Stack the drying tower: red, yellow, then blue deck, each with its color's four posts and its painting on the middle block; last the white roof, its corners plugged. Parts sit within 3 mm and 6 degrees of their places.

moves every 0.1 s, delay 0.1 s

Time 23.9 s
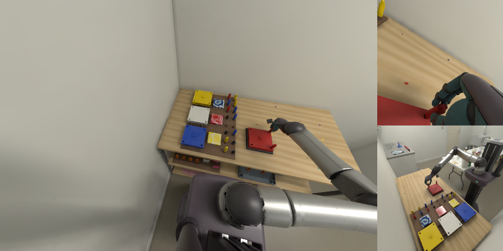C557 R641680360505599509546490588010t515533624i523557626m506559626r490543556l478541551e630605245

R499507499t500511496r500501500
R498508500
hold
hold
R499500499
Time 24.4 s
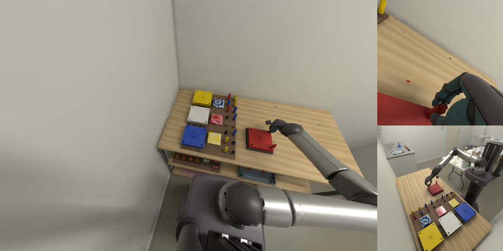C557 R640683360505599509546490588010t515533624i523557625m506559626r490543556l478541551e630607245

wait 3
Rt500508498i499496499m500495498
Rt500503499i500499499m500498499
R499499499t500499500i500501500m500501500
Rt500497500i500503500m500503500
Rt500495500i500505500m500505500
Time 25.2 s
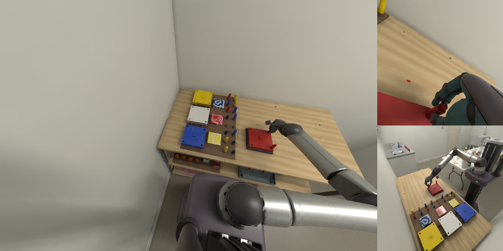C557 R640683360505599509546490588013t515532624i524558625m506560626r490543556l478541551e631607245

Rt500491500i500512500m500510500r500498503l500500503
Rt500495500i500509500m500508499r500499503l500499503
Rm500504499r500498506l501498506
Rr500499504
Rl500500503
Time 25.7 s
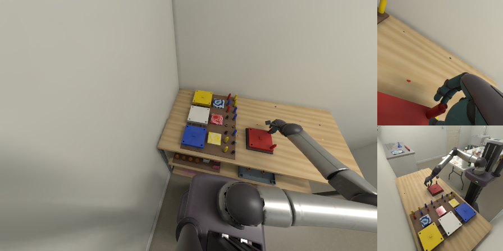C557 R640683360505599509546490588030t515525624i524569625m506569625r490541561l479540556e630607245

R499498499r500500502l500500502
R499496499r500500502
R499491499r500500502
R499484500r500500502l501500501e499492497
R497476501e498487499
R487472510500498500500r500499501e498485507
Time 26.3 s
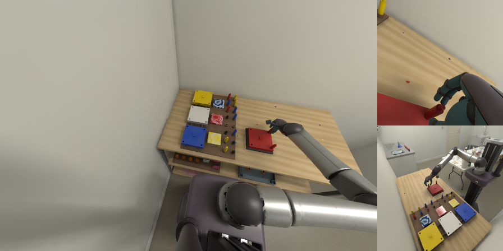C557 R640681360505599509546490588030t515525624i523569625m506569625r490541565l479539559e630605245

R475473521500497500500e499486518
R461481533500495500500e500492531
R453491539500494500500e500499540
R449499542500494500500e499504546
R448502543500494500500e497506549
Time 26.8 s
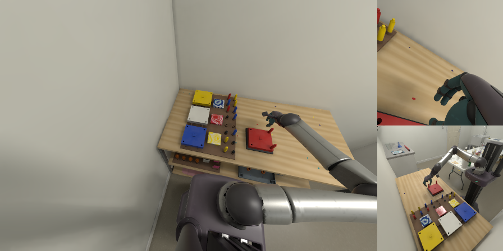C557 R630672369504599509542490590030t515525624i523569625m506569625r490540566l479539559e630601253

R448503544500494500500e495507549
R448503544501494500500e492507550
R448502543501494500500e489508551
R448502543501494500500e486507551
R448503543500494500500e483509552
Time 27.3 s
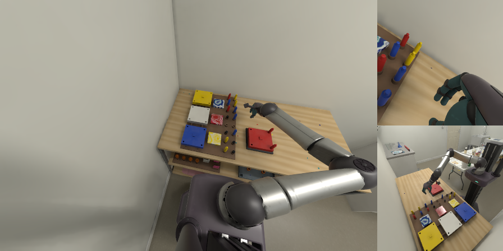C557 R608673388503599510534490594030t515525624i523569625m506569625r490540566l479539559e628604274

R448503543500494500500e480508551
R449503542500494500500e477507550
R452503540500494499500e476508546
R460503533500495499500
R470503525501496500500
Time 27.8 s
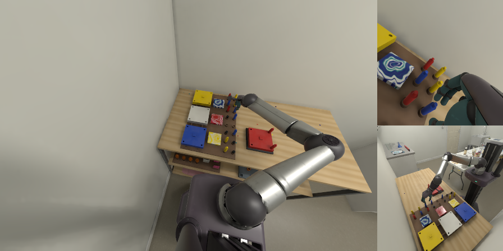C557 R587675406502600509525490596030t515525624i523569625m506569625r490540566l479539559e619607295

R483502514
hold
hold
R499499499
hold
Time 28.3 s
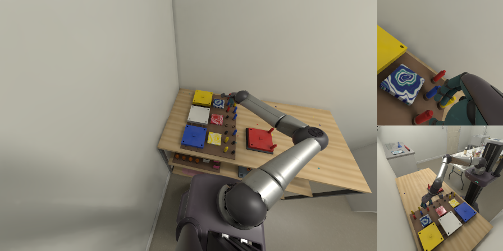C557 R579676413502599510522490597030t515525624i523569625m506569625r490540566l479539559e615608303

hold
R499509499
R499520498t500504500i500495500m501496500
R498529498e499517503
R498529498t500504500i500495500m500496500e499520503
R499521499t500504500i500494500m500496500
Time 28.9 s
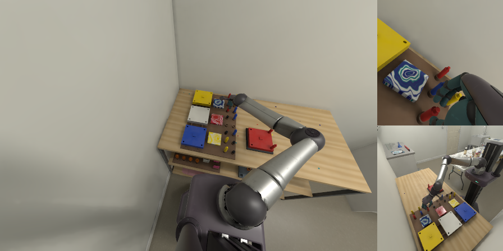C557 R579683412502599510522490597022t515528624i524565626m507566625r490540566l479539559e615611303

Ri500495500m500496500
Rt500503500i500494500m500496500
Rt500504500i500494500m500496500
Rt500504500i500494499m500495500
Rt501500500i500498499m499500500
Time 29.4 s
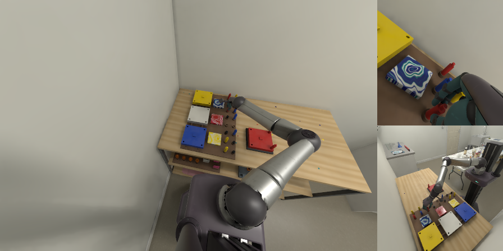C557 R579687412502599510522490597012t515532624i524558626m506561625r490540566l479539559e614615304

Rt501505499i499497499m500499499
Rt501510497i499496498m500497498r500500498l500500498
Rt501512496i499494498m500495498r500500497
Rr500500497l500500497
R500492499i498493498m500494498r500500497
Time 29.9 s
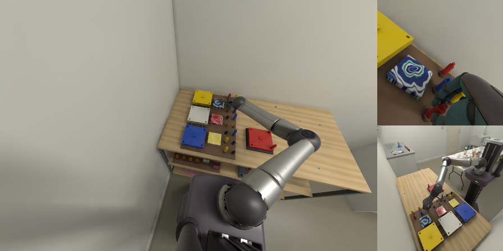C557 R579687412502599510522490597010t515534624i524556625m506560625r490540564l479539558e614615304

R500481498r500500497l501501498
R503467491r500500497l501501498
R507457478500502500500e511474481
R512454463500503500500t501511497r500501497l500500498e518471467
R516459450500504500500e522473456
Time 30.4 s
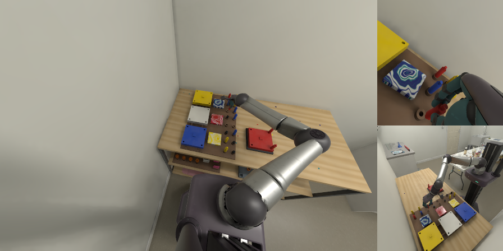C557 R580676408502599510523489597010t515533624i524556625m507560625r490540560l479540554e616609301

R519470441500504500500i499495498l500500498e523476448
R521484436499504500500r499501498l500501498e522482444
R522495433499505500500e520488441
R522502432499505500500e517492439
R522505431500505500500r500502499e514494435
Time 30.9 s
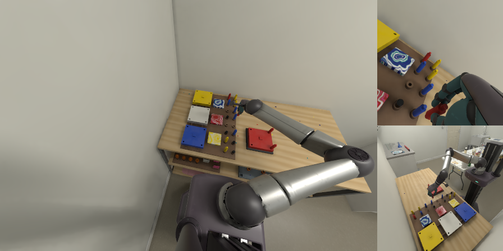C557 R589667384503599510529489595010t515533624i524556625m507560625r490541556l478541552e625600279

R522507431500505500500e510496434
R522507432499505500500e507497431
R522507432499505500500e501497431
R522508433499505500500e496498430
R521509434500505500500e491499428
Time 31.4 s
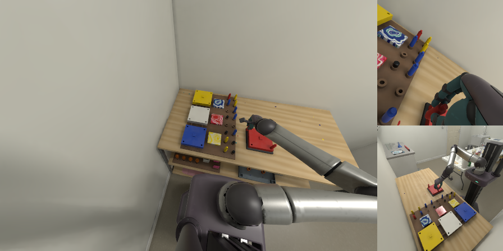C557 R598670355504599510536489593010t515533624i524556625m507560625r490543556l478541551e630598251

R517514444500504500500e490505439
R511521460500503500500e493513458
R506522478e497515479
R502515491e500511491
hold
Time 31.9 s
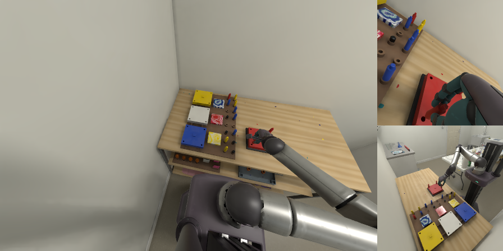C557 R604677337504599510541489591010t515533624i524556625m507560625r490543556l478541551e627601228

hold
hold
R499502500
R499503500
R499505500
R499505500
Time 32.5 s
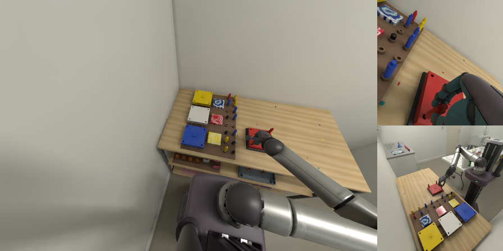C557 R604679337504599510541489591010t515533624i524556625m507560625r490543556l478541551e627603228

R499505500
R499506500
R499507500
R499508500
R499506500
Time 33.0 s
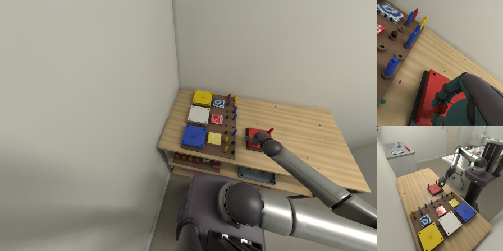C557 R604682337504599510541489591010t515533624i524556625m507560625r490543556l478541551e627605228

hold
hold
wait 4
R499500500
Rt502511497m499494497
hold
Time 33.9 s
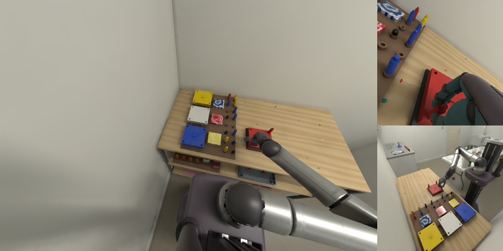C557 R604683337504599510541489591009t515533624i524556625m507560625r490543556l478541551e628607229

hold
Rt501506499i499498500m500497499
Rt499500500i500499500m501500500
Rt500498500i500502500m501502500
Rt500496500i500504500m500504500
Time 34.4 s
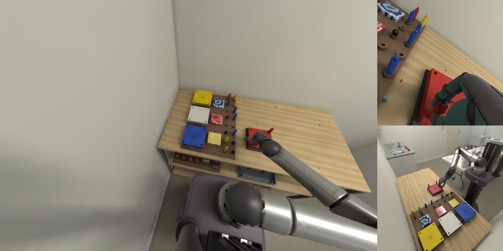C557 R604683337504599510541489591011t515532624i524556626m506560625r490543556l478541551e628607229

Rt500491500i500514500m500509500r500499502l500499502
Ri500513499m500509500r500497503l500499504
Rt500496500i500508499m500505500r500498506l500499503
Ri500501500r500499504l501499505
R500498500m500499500
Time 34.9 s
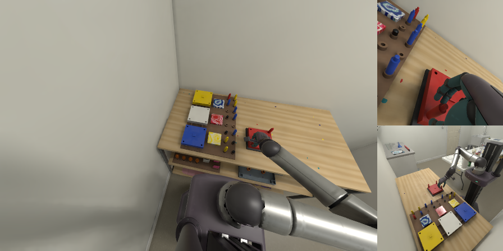C557 R604683337504599510541489591031t515524624i524570625m506570625r490540561l478540555e628607229

R500495500r500500502l501499504
R499489500r500500502l500500502e499491498
R499481499r500500502e497486497
R498475507r500500502e499480504
R496471520500499500500r500500502e501477520
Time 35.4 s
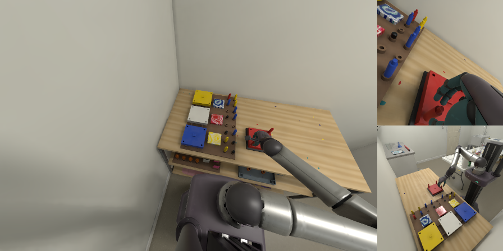C557 R604679337504599510541489591030t515524624i524569625m506569625r490540564l478539559e627604229

R493475538500498500500e505482540
R491485552500497500500e508493554
R490494561500497500500e508502564
R489500564500497500500e505507567
R489501565500497500500e501510567
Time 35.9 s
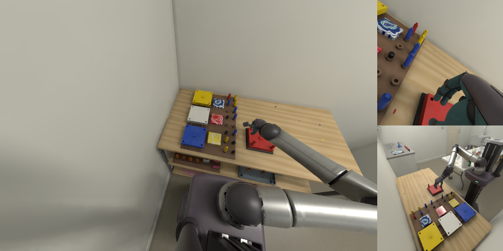C557 R602672355504599509538490592030t515524624i524569625m506569625r490540566l479539559e629599244

R488502564500497500500e497509564
R489501564500496500500e493509562
R488502564501496500500e490510559
R489502564e487511557
R489502564501497500500e483511557
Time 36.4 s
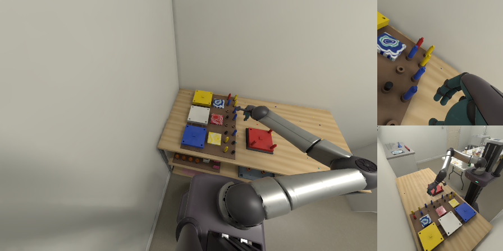C557 R597673383503600509533490594030t515524624i524569625m506569625r490540566l479539559e628602272

R489501564501497500500e480510555
R489501564501496499500e476510555
R489501564501496499500e473513554
R489501564e470516552
R489502564501497500500
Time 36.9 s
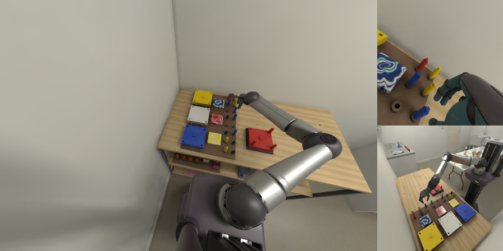C557 R593674410503600509528490595030t515524624i524569625m506569625r490540566l479539559e619606295

R490502564501497500500
R490502563501496500500
R491501561
R491501554501497500500
R493501543
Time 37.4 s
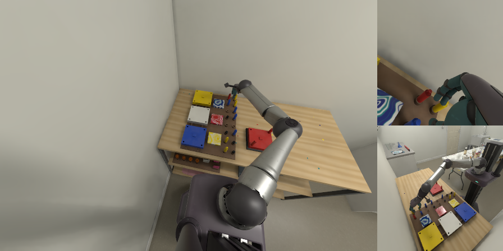C557 R589676437502600509524490597030t515524624i524569625m506569625r490540566l479539559e603614316

R496502528
R499501514501499499500
hold
hold
hold
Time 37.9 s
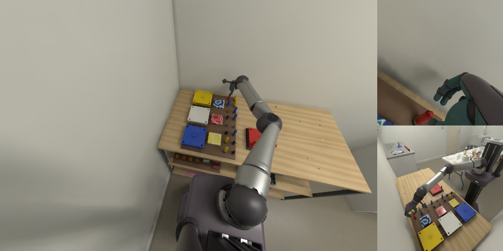C557 R587676447502599510522490597030t515524624i524569625m506569625r490540566l479539559e590618326

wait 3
R500498498
R500498497
hold
hold
R500499499
hold
